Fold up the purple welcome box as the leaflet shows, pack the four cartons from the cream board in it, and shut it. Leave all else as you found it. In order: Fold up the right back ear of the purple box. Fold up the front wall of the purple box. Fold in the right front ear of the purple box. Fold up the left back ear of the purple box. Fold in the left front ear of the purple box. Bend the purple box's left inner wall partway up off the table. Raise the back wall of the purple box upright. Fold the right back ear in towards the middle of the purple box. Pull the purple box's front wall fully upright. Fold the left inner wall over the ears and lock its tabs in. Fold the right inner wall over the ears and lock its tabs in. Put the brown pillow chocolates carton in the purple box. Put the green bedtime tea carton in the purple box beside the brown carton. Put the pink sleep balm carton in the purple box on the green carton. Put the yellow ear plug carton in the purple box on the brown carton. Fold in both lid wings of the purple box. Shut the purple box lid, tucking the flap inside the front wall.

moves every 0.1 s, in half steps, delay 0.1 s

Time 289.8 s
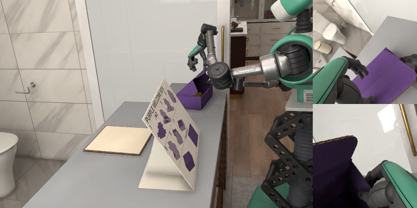C523 R560642666411537528514463592000t516538624i522554626m505549621r490543556l478542551e677647659 L552614641517598488580480443046t514482624i524420625m507421625r490459566l478461559e562600557

L510524497500500500500t501504501
L508524498508500510500t501506501
L510520497516500522500t501507501
L511518496521500531500t501507500
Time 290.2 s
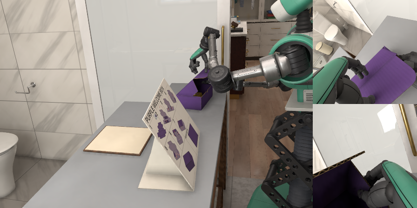C523 R560642666411537528514463592000t518539624i524555627m505549621r490543556l478542551e677647659 L553617640507600496581492443048t515484624i524420625m507421625r490459566l478461559e562604553

L510516497521500533500t501507500
L506518498521502533500
L504518499523502531500e498518454
L502520499520502529500
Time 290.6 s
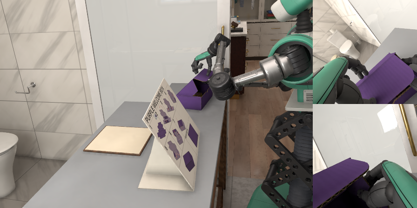C523 R561642666411537528514463592000t518539624i524555627m505549621r490543556l478542551e677647659 L554619640486599510580517443052t515488624i524420625m507421625r490459566l478461559e561609544

L500520500519500527500t500502501
L497520503517500526500t500501501
L495520504515500520500
L489522506508500512500t501499500
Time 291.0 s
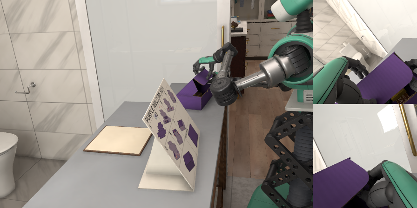C523 R561642666411537528514463592000t519540624i524555627m505549622r490543556l478542551e677647659 L553622640468592523575539447053t515489625i524420625m507421625r490459566l478461559e562612538

L484522509t501498500
R499522503 L479524513494500494500t501495500i500503500m500503500
L476524516488500483500t501487498i500507499m500507498r500500497l501500498
L472524518484500476500t501483497i499509499m500508498
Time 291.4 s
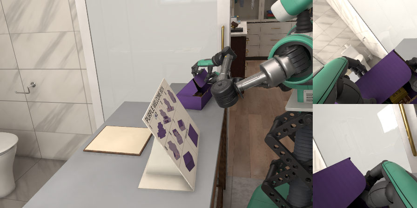C523 R561642666411537528514463592000t519540623i524555627m505549622r490543556l478542551e677647659 L550625642474595518578532445048t515486625i524422625m506424624r490459564l479461558e562613539

L471524516482500476500t501490499i500505500m500503500l501500497
L480520511486500483500t500498500i500501500m500500501r500500497
L489516506l500500498
Lr500500497l500500498
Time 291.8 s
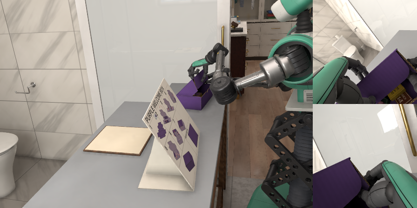C523 R561642666411536528514463592000t519540623i524555627m505549622r490543556l478542551e677647659 L548627643483598512580521444046t515485624i524423625m507424625r490460561l479460556e562611542

Lt499500500i500500501m500499500r499499498
Lt499499500i500501500m499500500r499499499l500499499
Lt499497500i500502500m500501500r500499501l500499500
Lr500500502l500500501
hold
Ll500501501
Lr500500502
Ll501500501
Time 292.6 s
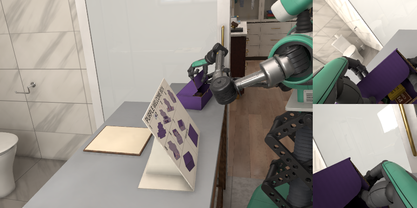C523 R561642666411537528514463592000t519540624i525556627m506549622r490543556l478542551e677647659 L548627643483598512580521444047t515485624i524422625m507424625r490459561l479460556e562612543

R499520503t500520492i497485495m500495498
R499508503t500507498i499495499m500498500
R500496500t500499500i499500500m500501500
R504492499t499499500i500503500m500502500 Lt499494499i500506500m500504500
R511492494t499499499i500502499m500503499
R530496490t500499499i500502499m500503500
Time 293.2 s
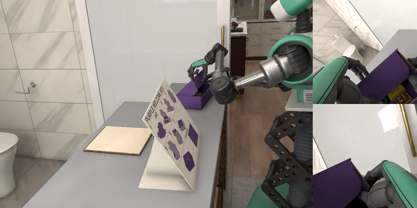C523 R562641666412539528513463592002t519537624i524558627m506550622r490543556l478542551e678647659 L547627644483598512580520444046t515486624i524424625m507425625r490459562l479460556e562612543

R548498486t499495499i499506499m500507501r500499501l500499501e539496510
R559492493501496496500t497488500i499512500m500514503r500500503l501498504
R557486507499492492500t496487501i500510500m500514503r500499504l500499503
R547480529499486484500t497493501i500506499r500498507l501498505 L500512500500500500500
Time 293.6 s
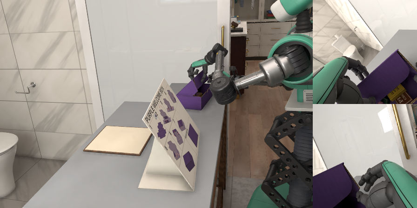C523 R573639664413541525509463592024t517527624i523568626m506563624r490542559l478541554e688646663 L547627643483598512580521444045t515485624i524424625m507425625r490459562l479460556e562612542

R535474550498480475500i500501499m500505501l500500503 L504514499501500504500
R525470563497476472500r500499505l500500503e549432581 L506520498503502510500
R517472570497474472500t500501500r500500502l500500502e544418583 L508522498505502515500
R511472574500474473500r500500502e541410575 L509526495507500516500t500493500i500502500
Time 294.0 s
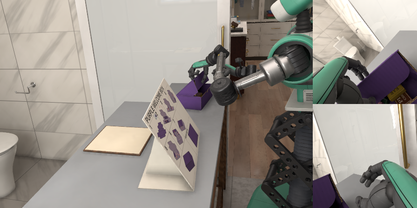C523 R579634674418556513490464593029t515525624i524569625m506568625r490540565l478540557e699633678 L548629643478596515578527444045t515486624i524425625m507426625r490459562l479460556e563613540

R509472573500476473500e538406565 L511530494508500518500
R509474573497476472500l500500501e534400558 L509532495509500520500
R510476568498478473500 L509532495509500520500
R506484544497486484500 L508532498508502518500e505514484
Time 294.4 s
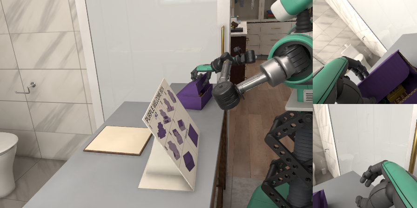C523 R582629689430571499467469589028t515525624i523569625m506568625r490540566l478540559e706613690 L550633642464591522574542447045t515485625i524425625m507426625r490459562l479460556e564617536

R501494516498494494500l501499501 L506530498507502516500e504510486
L504524499505500515500
L502520499503500510500
hold
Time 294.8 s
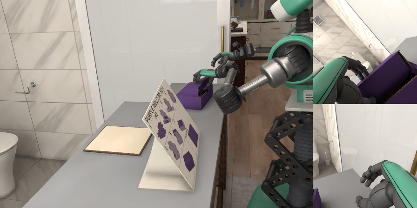C523 R583628692433574495462472588028t515525624i523569625m506568625r490540566l479539560e707610691 L551637642453584527567554450045t515485625i524425625m507425625r490459562l479460556e565619534

L498510501498500501500
L496508501498500501500
hold
hold
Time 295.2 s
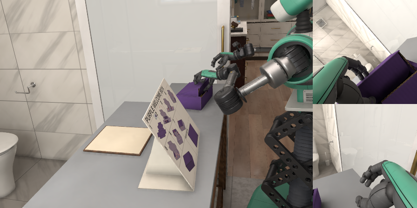C523 R583628692433574495462472588028t515525624i523569625m506568625r490540566l479539560e707610691 L551637641451583528566556450045t515485625i524425625m506425625r490459562l479460556e565620533

hold
hold
R498502501
hold
R497502503
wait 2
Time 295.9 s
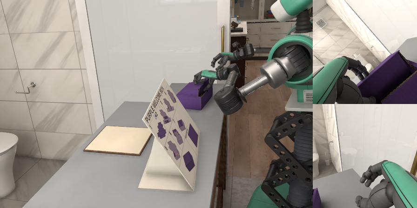C523 R583628693433574495462472588028t515525624i523569625m506568625r490540566l479539560e707610691 L551638641451583528566556450045t515485625i524425625m506425625r490459562l479460556e565620533

hold
Rt500494500i500505500m501506500 L487500504497500484500t500497500i500501500m500501500
Rt500489500i500511500m501512500 L478496505493498471500t500501500i500501500m500501500
Rt500484500i500516500m500516500 L482494504487498466500i500499500m500499500
Rt500482500i500518500m500518500 L496498499481498466500t500500499i500498500m500498500
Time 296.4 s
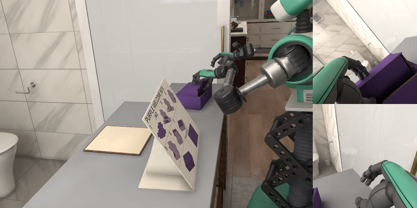C523 R583628693433574495462472588048t515515625i524579625m507579625r490540566l479539560e707610691 L550637642465590524574543449050t515489625i524425625m507424625r490459562l479460556e564618535

Rt500482500i500518500m500518500 L505502496480500471500t500499500i500497500m500498500
Rt500483500i500517500m500518500 L506506494481500475500t500499500i500497500m500498500
Rt500484499i500515499m500516500 L508510493484500478500t500505500i500491500m500492500r500500502l500500501e496488514
L510514492487500481500t500510500i499485500m499487500l500500502
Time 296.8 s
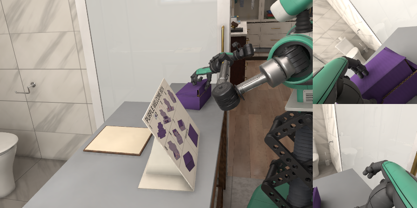C523 R582628693433574495462472588089t515495625i524600626m506599625r490540566l479539560e707610691 L551637641481597513580523445055t515489625i524420625m507418625r490459562l479460556e564616538

L510516492489500485500t500508500i499485500m499487500r500500502
L509516495489500487500i500494500m499489500r500500502l500500502
R500500500 L506514498492500490500i500501500
Rt500499500 L502514499495500491500r500501501
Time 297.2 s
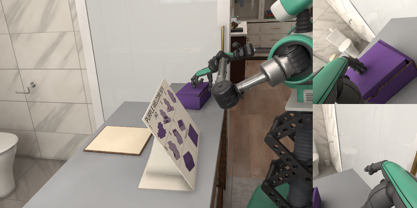C523 R583628693433574495462472588096t515488623i524606624m506606625r490540566l479539560e707610691 L554640639492600505582510443077t515498625i524407625m506405625r490459565l479460559e564615540

L500514500i500502500m500498500r500501501l500501501
L500512500m501500500
Lm501501500
L498502501m501502501
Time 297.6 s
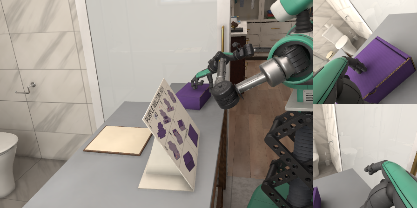C523 R583628693433574495462472588096t515487623i524606624m506606625r490540566l479539560e707610691 L554642639494600504582508443077t515498625i524408625m506404624r490460566l478461560e564616540

L497490497i500501500m500503501
L494476489500502500500m500504501
L486458463503512501500m500504500
L477450436503522503500
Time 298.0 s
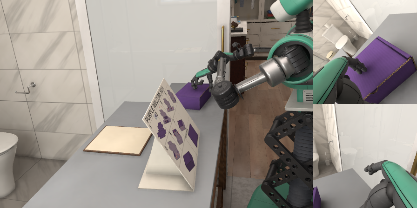C523 R583629693433574495462472588096t515488623i524606624m506606625r490540566l479539560e707610691 L553638636494600505580508441075t515498625i524409625m506407625r490460566l478461560e563614536

L471446419504526505500
L471446417506526504500
L470448419505524503500e506460395
L470448421505524503500
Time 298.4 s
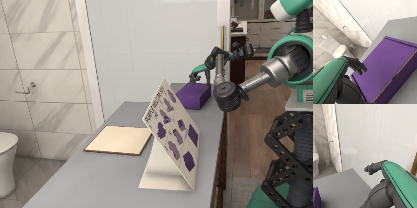C523 R582628693433574495462472588096t515488623i524606624m506606625r490540566l479539560e707610691 L548628621491599509569513429074t515498625i524409625m506409625r490460566l478461560e562608514

L470446421506526504500
L474452426503524503500
L483468453503514501500
L494488483
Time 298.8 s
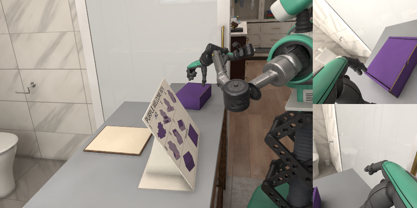C523 R583628693433574495462472588096t515488623i524606624m506606625r490540566l479539560e707610691 L541617605490599514555517418074t515498625i524409625m506409625r490460566l478461560e567600497

hold
hold
hold
hold
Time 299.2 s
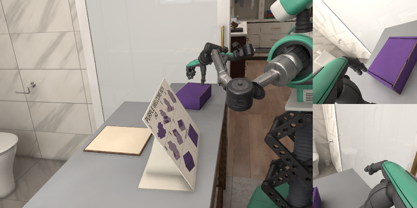C523 R582628693433574495462472588096t515488623i524606624m506606625r490540566l479539560e707610691 L541617605491599514555517418074t515498625i524409625m506409625r490460566l478461560e567600496

R501498497
R501498497
hold
hold
